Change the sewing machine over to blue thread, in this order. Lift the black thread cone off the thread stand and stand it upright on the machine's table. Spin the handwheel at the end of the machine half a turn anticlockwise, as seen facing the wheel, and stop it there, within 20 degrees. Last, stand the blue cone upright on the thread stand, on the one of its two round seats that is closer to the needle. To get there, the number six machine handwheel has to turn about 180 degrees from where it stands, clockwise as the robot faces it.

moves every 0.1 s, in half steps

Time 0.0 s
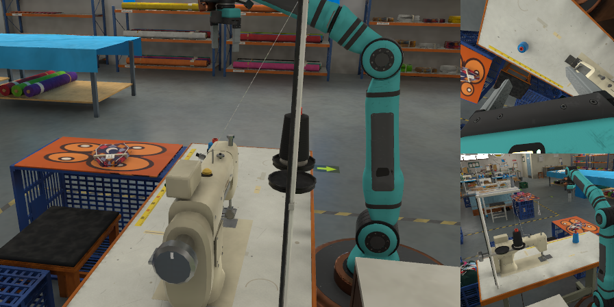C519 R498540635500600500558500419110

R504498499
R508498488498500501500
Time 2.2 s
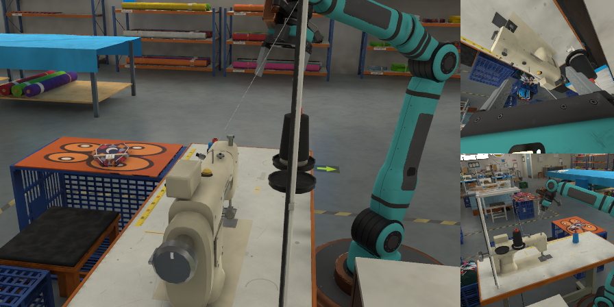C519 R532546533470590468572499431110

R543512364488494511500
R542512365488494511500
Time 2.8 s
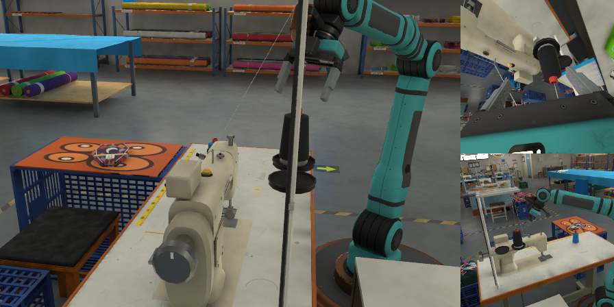C519 R541550502464584460575500434110

R522508428492496507500
R514504456
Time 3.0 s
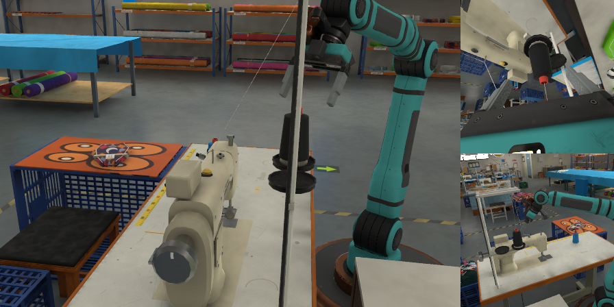C519 R543551494463582457576501435110

hold
hold
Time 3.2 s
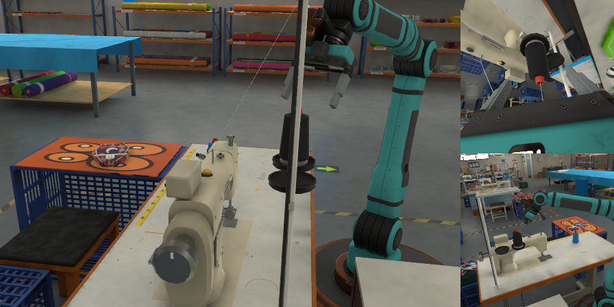C519 R544551493463582457576501435110

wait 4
R503496503
hold
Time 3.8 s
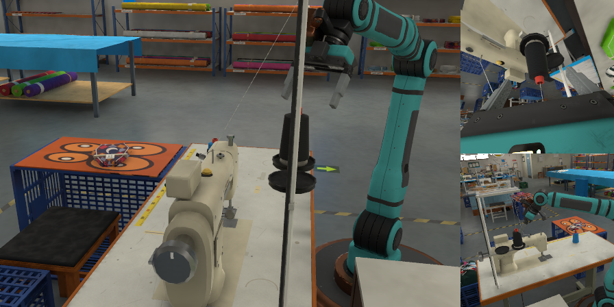C519 R544551492463582457576500435110

hold
hold
R501500502
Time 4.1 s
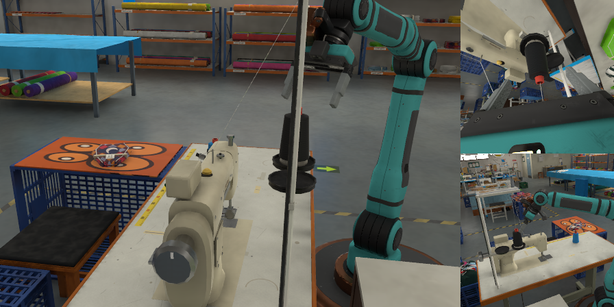C519 R544551493463582457576500435110

R496510495
R489522488
